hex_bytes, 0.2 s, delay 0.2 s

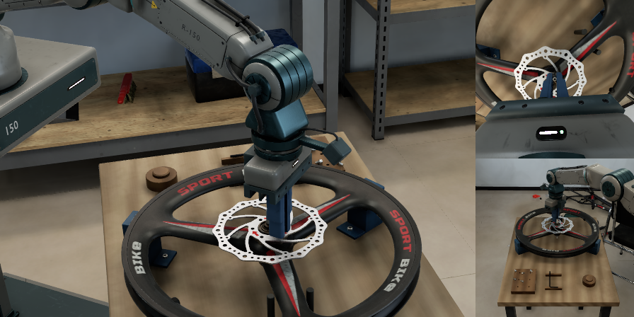R 29 633 902, -1 100 0, -49 0 -87, 7. Camera 745, -2 50 86, 100 5 0

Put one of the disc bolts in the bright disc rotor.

8017FF817800800800FFF
